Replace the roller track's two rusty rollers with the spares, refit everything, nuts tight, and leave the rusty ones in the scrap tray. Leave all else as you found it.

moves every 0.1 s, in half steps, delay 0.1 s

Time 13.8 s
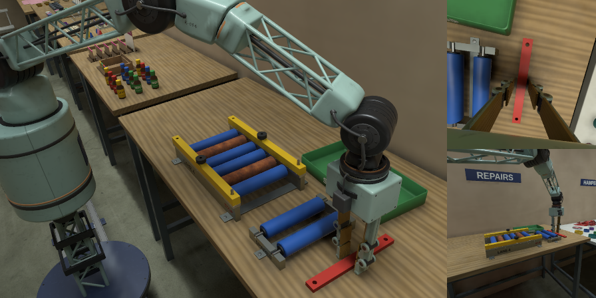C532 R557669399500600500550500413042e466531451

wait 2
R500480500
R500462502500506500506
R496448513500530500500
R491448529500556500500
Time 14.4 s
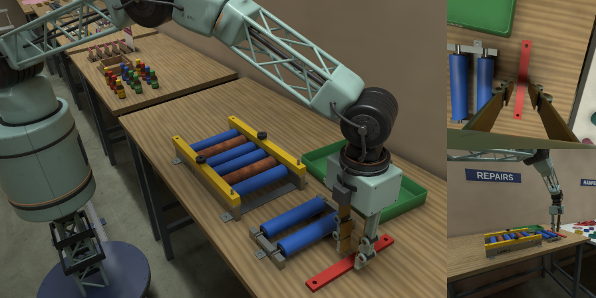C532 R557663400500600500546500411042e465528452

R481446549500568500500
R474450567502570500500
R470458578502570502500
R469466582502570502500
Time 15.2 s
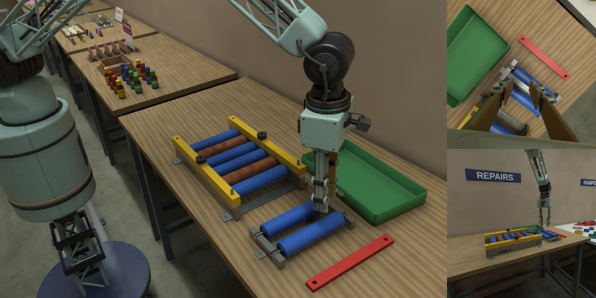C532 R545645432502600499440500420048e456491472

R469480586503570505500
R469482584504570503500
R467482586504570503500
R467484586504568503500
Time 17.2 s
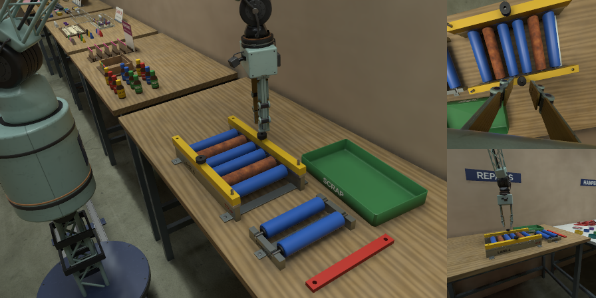C532 R516637511500600499483501599048e443460518

hold
R500502498502500500500
R500500500
R500500500
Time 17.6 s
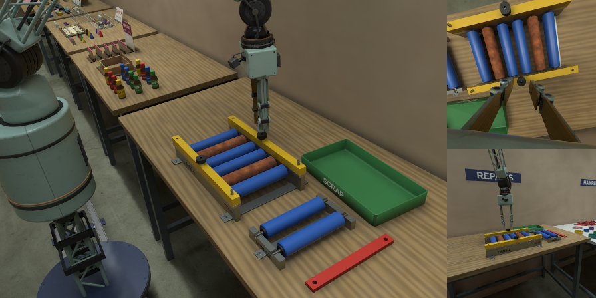C532 R516638511500600500483500599048e443460518

hold
hold
R502516500
R502532500
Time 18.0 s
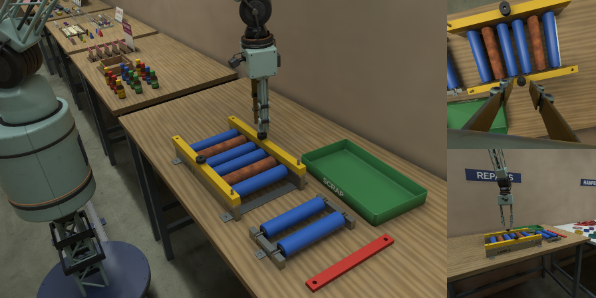C532 R516638511500600500483500599048e443460518

R500540500
R498532500
R500522500
R502518500
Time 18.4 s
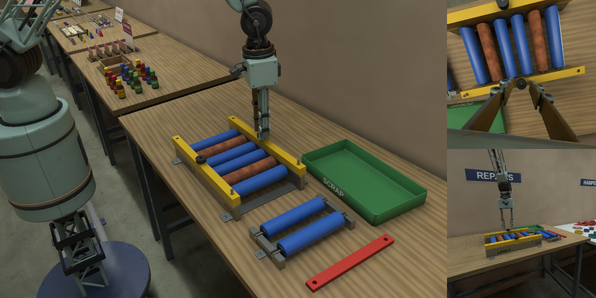C532 R516646511500600500483500599048e448465517

R500510500
hold
hold
R500498500500500500460
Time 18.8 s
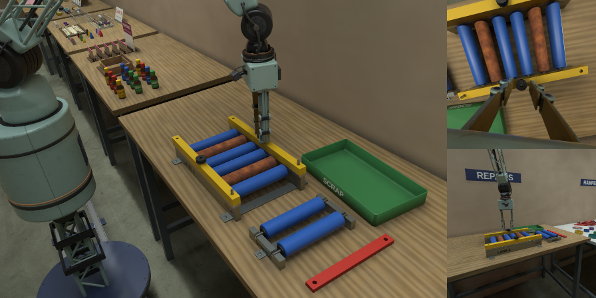C532 R516647511500600500483500599048e449466517

R500500500500500500460
R500500500500500500460
R500500500500500500465
hold
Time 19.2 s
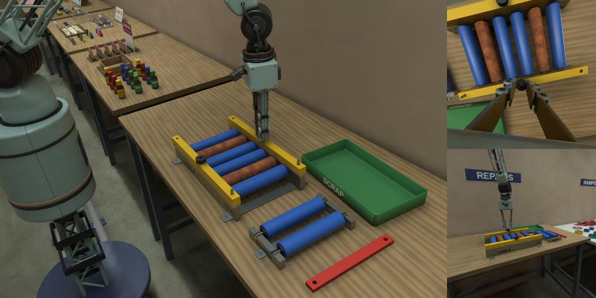C532 R516647511500600500483500599029e449466517

hold
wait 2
R500500500500484500500
R500500500500466500500
R500500500500460500500
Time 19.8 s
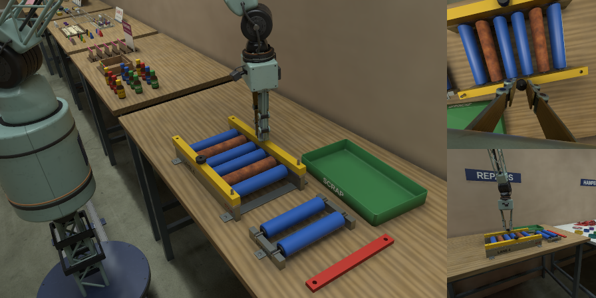C532 R516647511500600500479500598029e449466517

R500500500500460500500
R500500500500460500500
R500500500500462500500
R500500500500462500500
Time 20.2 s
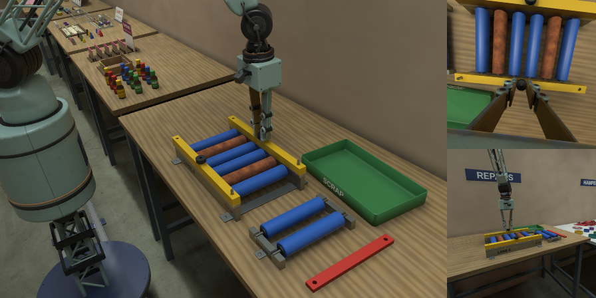C532 R516647511500600500450500586029e449466517

R500500500500458500500
R500500500500444500500
R500500500500430500500
R500498500500422500500
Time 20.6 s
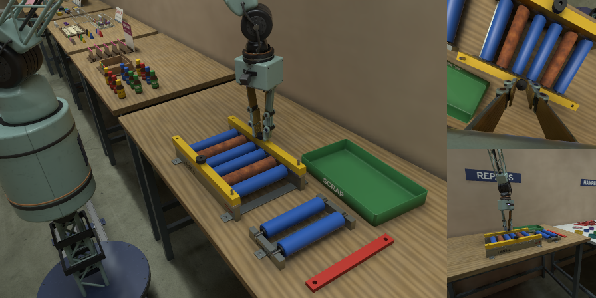C532 R516647511500600500423500564029e449466517

R500498500500420500500
R500498500500420500500
R500498500500420500500
R500498500500422500500
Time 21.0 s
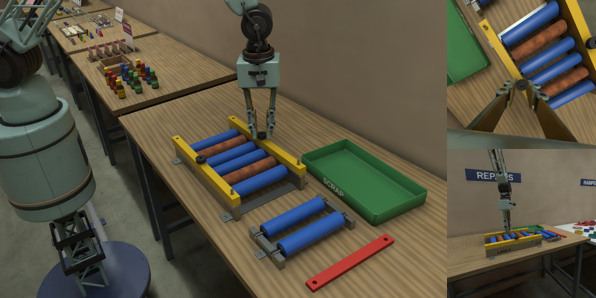C532 R516647511500600500400500508029e449466517

R500498500500422498500
R500498500500420498500
R500498500500420500500
R500498500500420500500
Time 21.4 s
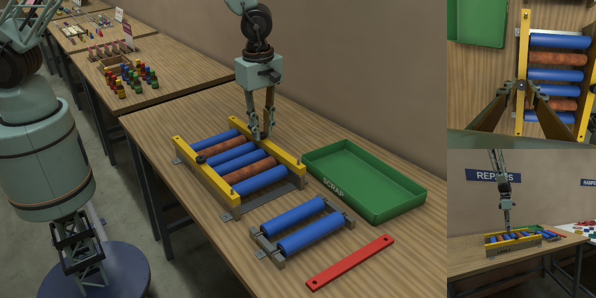C532 R516647511500600500413500450029e448466517

R500498500502422500500
R500498500500420500500
R500498500500420500500
R502498500500422500500
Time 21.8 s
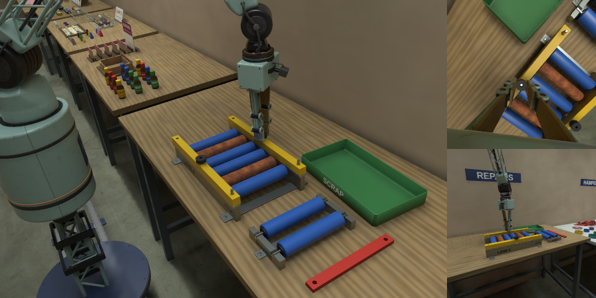C532 R516647511500600500458500409029e448466517

R502498500500422500500
R502496500500420500500
R502496500500420500500
R502496500502420500500
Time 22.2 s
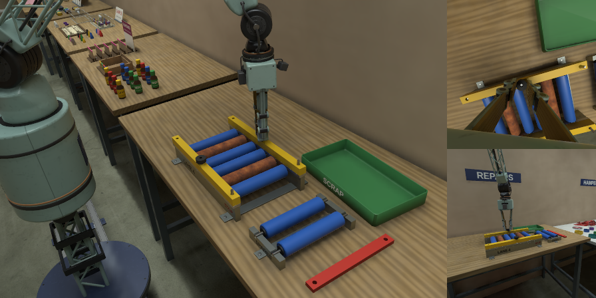C532 R516647511500600500517500401029e448466517

R502496500502420500500
R502496500500422500500
R502496500500422500500
R502496500500420500500
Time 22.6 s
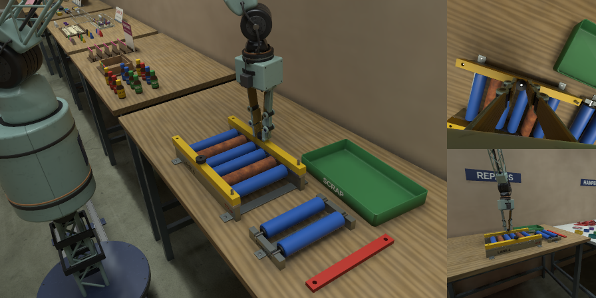C532 R516647511500600500571500429029e448466517

R500496500500420500500
R502496500500420500500
R500496500500422500500
R500496500500422500500
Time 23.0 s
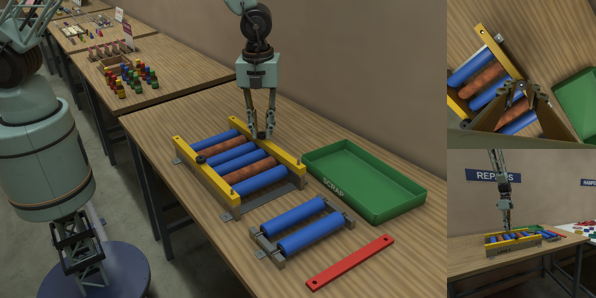C532 R516647511500600500599500483029e448466517

R500496500500420500500
R500496500500420500500
R500496500500420500500
R500494500500420500500
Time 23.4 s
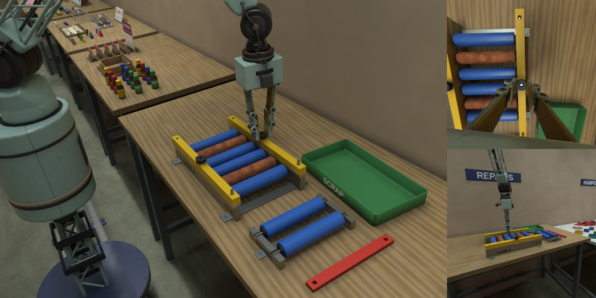C532 R516647511500600500591500542029e448466517

R500494500500420500500
R500494500500420500500
R500494500500432500500
R500494500500462500500
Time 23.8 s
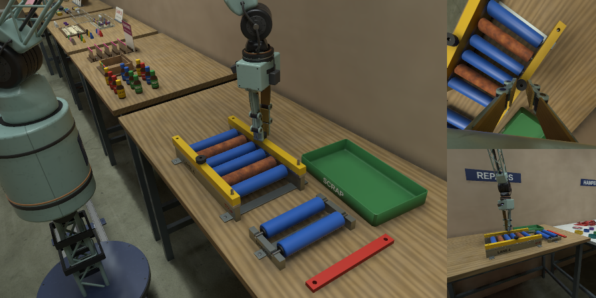C532 R516647511500600500550500587029e448466517

R500494500500488500500
hold
hold
R500494500500502500514
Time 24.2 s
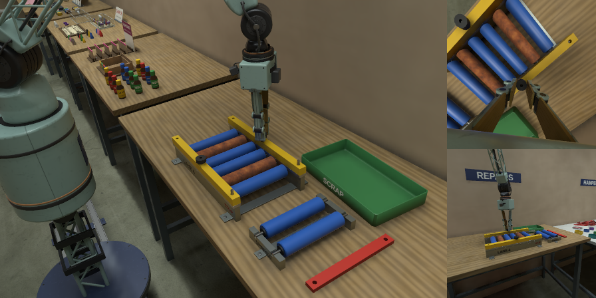C532 R516647511500600500534500594029e448466517

R500494500500510500500
R500494500500538500500
R500500500500564500500
R500504500500578500500
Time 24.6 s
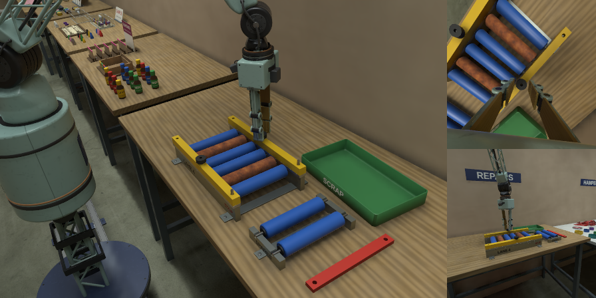C532 R516646511500600500552500585043e448465517

R498502500500580500500
R498500500500578500500
R500500500500578500500
R500500500500578500500
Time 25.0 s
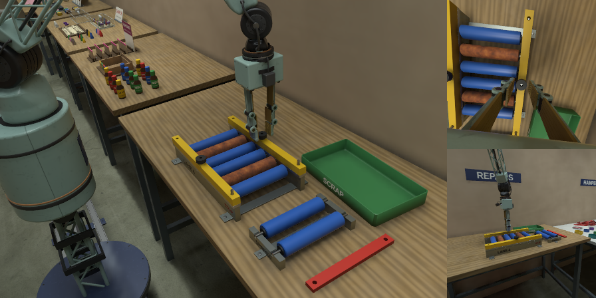C532 R516646511500600500591500541043e448465517

R500502500500578500500
R500502500500580500500
R500500500500578500500
R500500500500578500500
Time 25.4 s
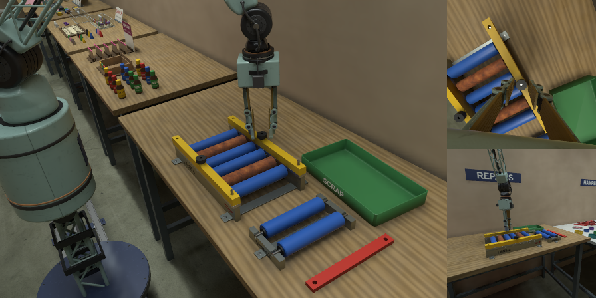C532 R516647511500600500598500481043e448466517

R500500500500580500500
R500500500500578500500
R500500500500578500500
R500500500500578500500
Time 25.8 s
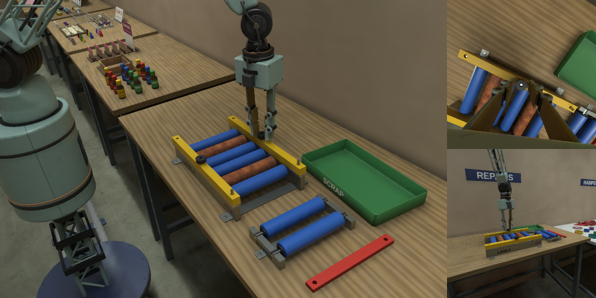C532 R516646511500600500570500429043e448466517

R500500500500578500500
R500500500500578500500
R500500500500580500500
R500500500500580500500
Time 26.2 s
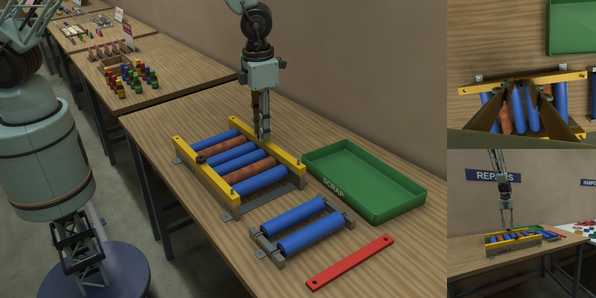C532 R516646511500600500517500401043e448466517

R500500500500578500500
R500500500500578500500
R500502500500578500500
R500500500500578500500
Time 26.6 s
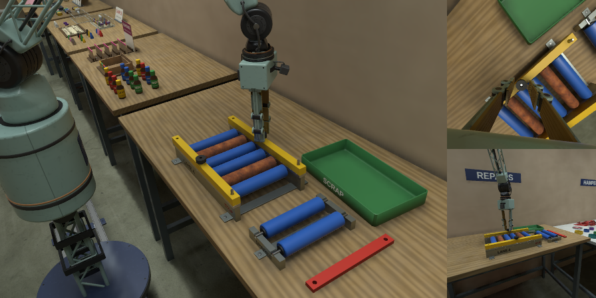C532 R516647511500600500458500409043e448466517

R500500500500578500500
R500500500500578500500
R500500500500578500500
R500500500500578500500
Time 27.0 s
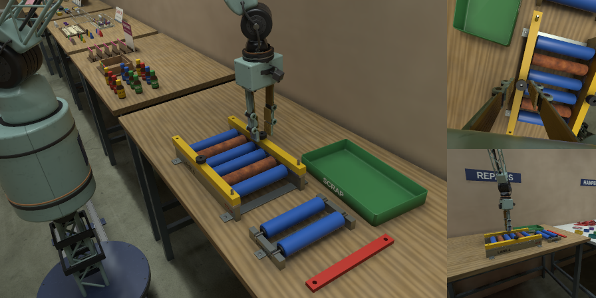C532 R516647511500600500414500449043e448466517

R500500500500578500500
R500500500500578500500
R500500500500580500500
R500500500500580500500
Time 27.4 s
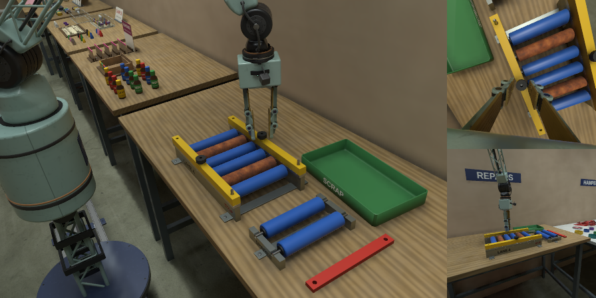C532 R516647511500600500400500507043e448466517

R500500500500578500500
R500500500500578500500
R500500500500578500500
R500500500500578500500
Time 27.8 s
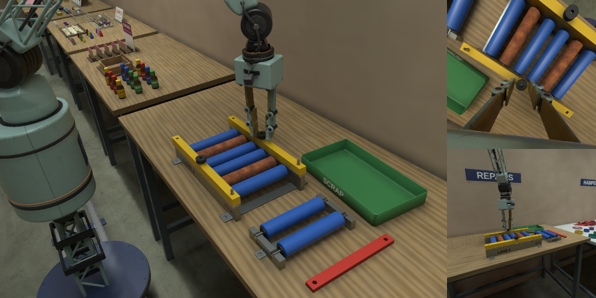C532 R516647511500600500422500563043e448466517

R500500500500578500500
R500500500500578500500
R500502500500570500460
R500500500500542500460
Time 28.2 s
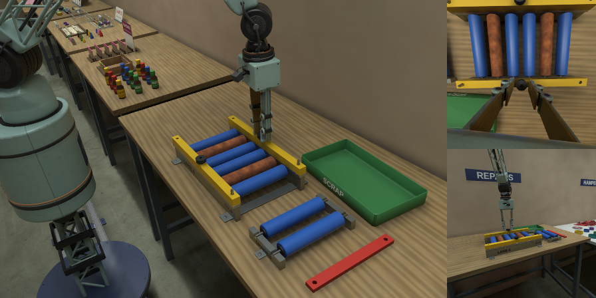C532 R516647511500600500471500596043e448466517

R500500500500504500460
R500500500500462500490
R500498500500432500490
R500498500500420500490
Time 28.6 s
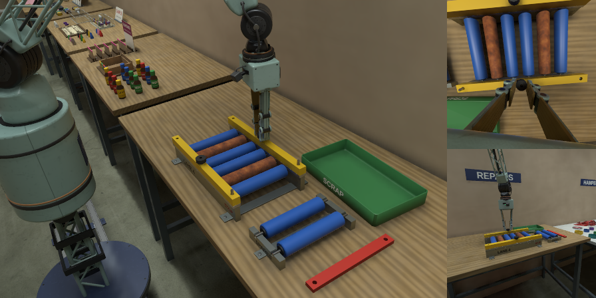C532 R516647511500600500464500593030e448466517

R500498500500420500500
R500498500500422500500
R500498500500420500500
R500498500500420500500
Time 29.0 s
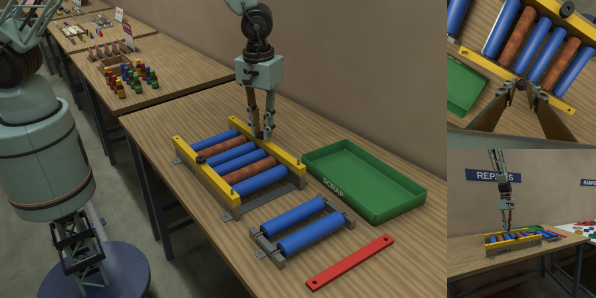C532 R516647511500600500417500555030e448466517

R500498500500420500500
R500498500500422498500
R500498500500422498500
R500498500500422500500
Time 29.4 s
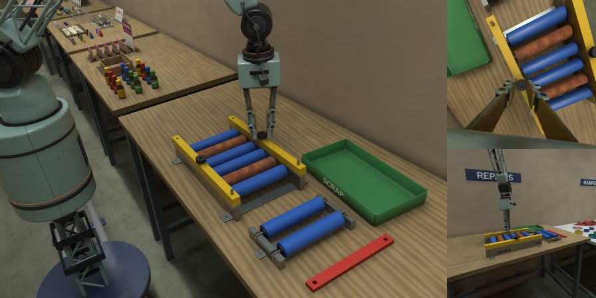C532 R516647511500600500400500498030e448466517

R500498500498420500500
R500498500500420500500
R500498500500420500500
R500498500500420500500
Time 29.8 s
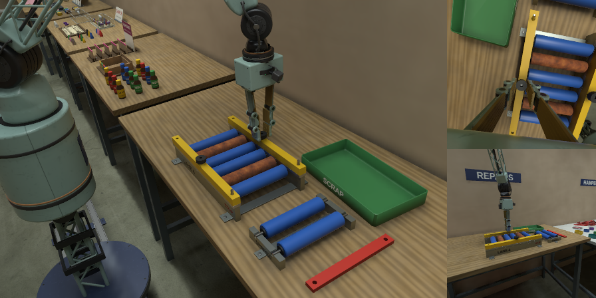C532 R516647511500600500419500441030e448466517

R500498500500420500500
R500498500500422500500
R500496500500422500500
R500496500500420498500
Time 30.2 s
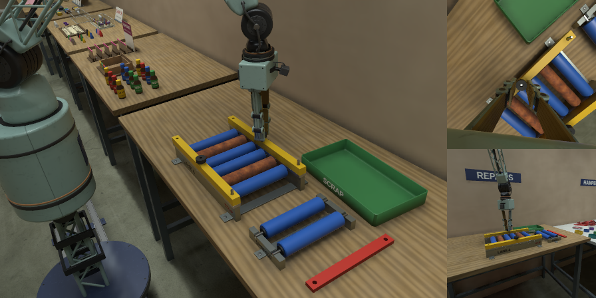C532 R516647511500600500468500405030e448466517

R500496500500420498500
R500496500500422500500
R500496500500422500500
R500496500500420500500
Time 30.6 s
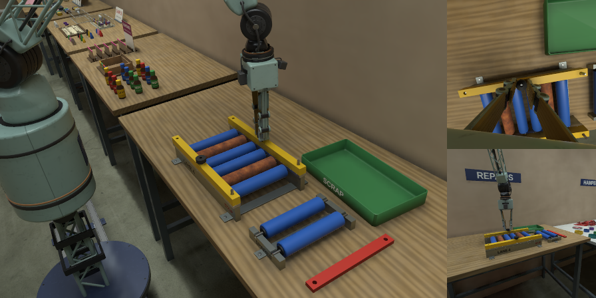C532 R516647511500600500528500404030e448466517

R500496500500420500500
R500496500500422500500
R500496500500422500500
R500496500500420500500
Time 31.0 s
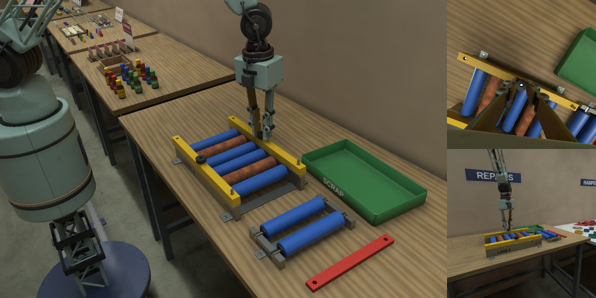C532 R516647511500600500578500437030e448466517

R500496500500420500500
R500496500500420500500
R500496500500420500500
R500496500500422500500
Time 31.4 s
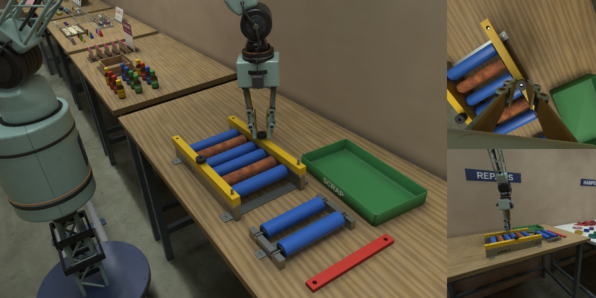C532 R516647511500600500600500501030e448466517

R500496500500422500500
R500496500500420500500
R500494500500420500500
R500494500500422500500
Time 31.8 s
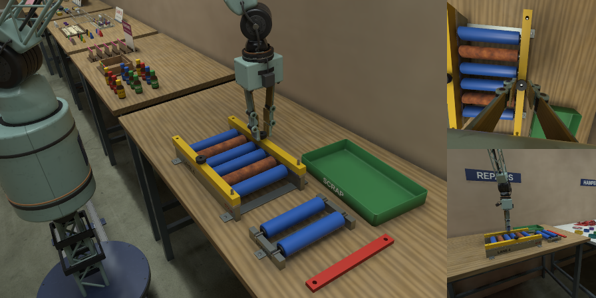C532 R516647511500600500586500552030e448465517

R500494500500420500500
R500494500500420500500
R500494500500436500500
R500494500500468500500
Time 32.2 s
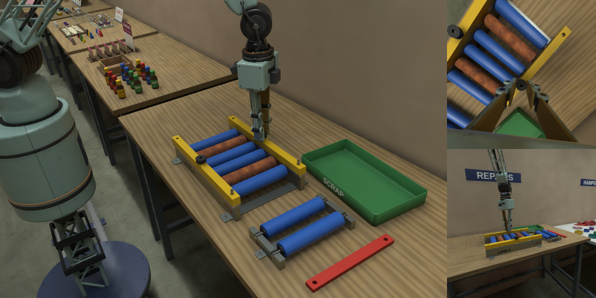C532 R516647511500600500538500593030e448465517

hold
hold
R500494500500502500513
R500494500500510500500
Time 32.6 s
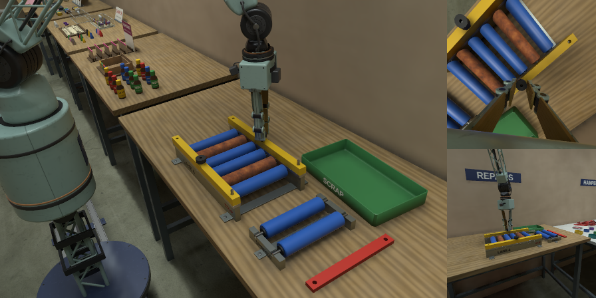C532 R516647511500600500535500594030e448465517

R500494500500538500500
R500500500500566500500
R500504500500576500500
R498502500500578500500
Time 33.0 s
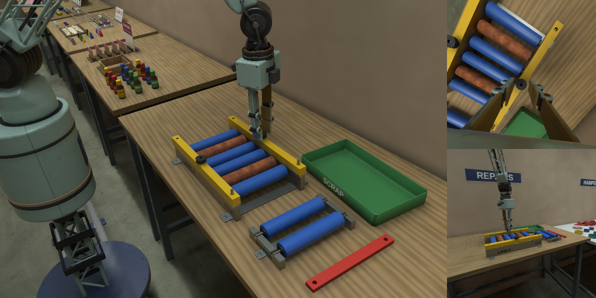C532 R516646511500600500565500576043e448465517

R500500500500578500500
R500500500500580500500
R500502500500580502500
R500502500500578500500
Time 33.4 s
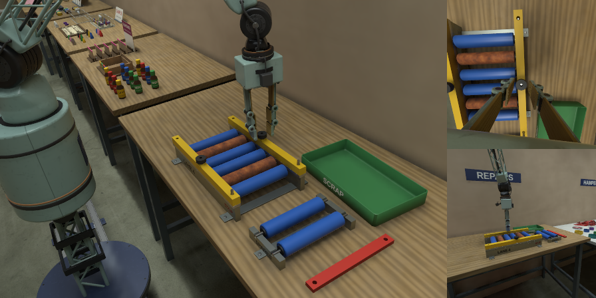C532 R516646511500600500597500526043e448465517

R500500500500578500500
R498498500500578500500
R500500500500578500500
R500502500500578500500
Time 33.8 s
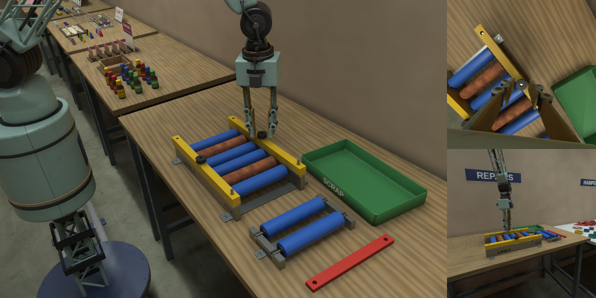C532 R516646511500600500594500467043e448465517

R500500500500578500500
R500500500500578500500
R500500500500580500500
R500500500500580500500
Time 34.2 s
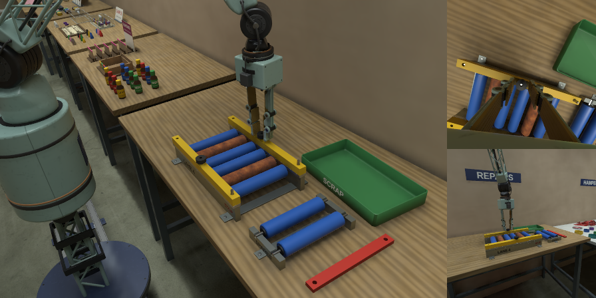C532 R516646511500600500559500419043e448465517

R500500500500578500500
R500500500500578500500
R500500500500578500500
R500500500500578500500
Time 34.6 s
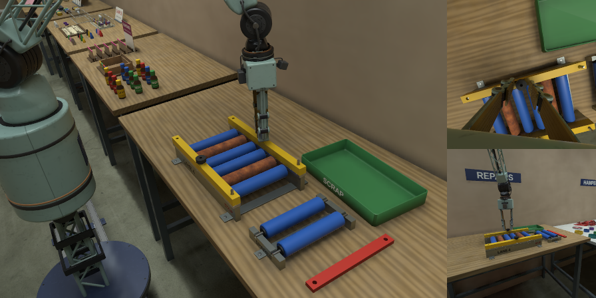C532 R516646511500600500502500400043e448465517

R500500500500578500500
R500500500500580500500
R500500500500580500500
R500500500500578500500
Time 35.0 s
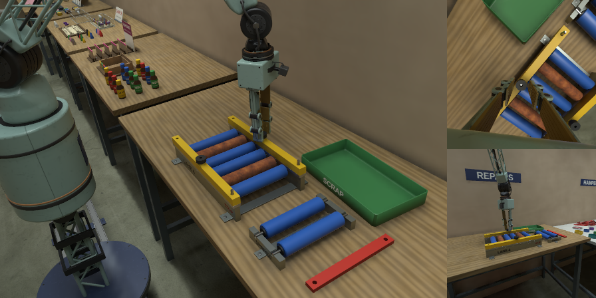C532 R516646511500600500444500417043e448465517

R500500500500578500500
R500502500500578500500
R500502500500578500500
R502500500500578500500
